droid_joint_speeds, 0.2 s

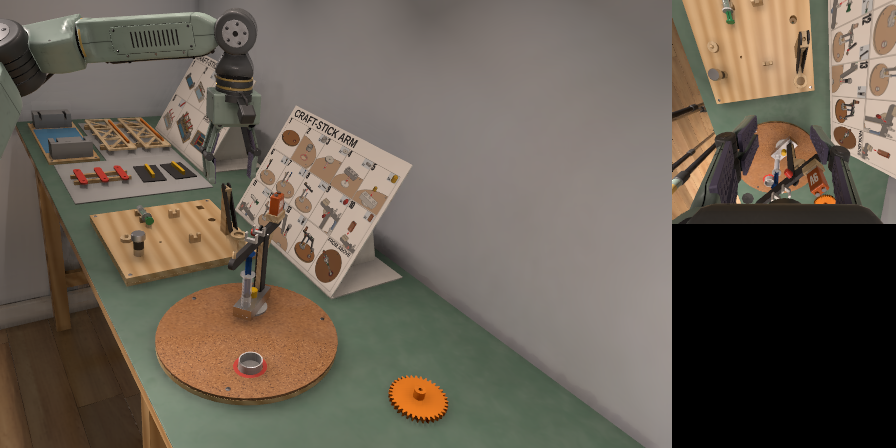R joints -54 114 76 95 64 100 69, 711 14 200, 0 -1 -100, 91 -42 1, 67. Torso joints 608. Base. Camera 82 -665 560, 74 51 -44, 61 -78 13

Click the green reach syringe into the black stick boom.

[-0.49, -0.07, 0.14, 0.18, 0.09, -0.21, -1.07, 0.21, -0.004, 0.000, 0.000, 0.00]
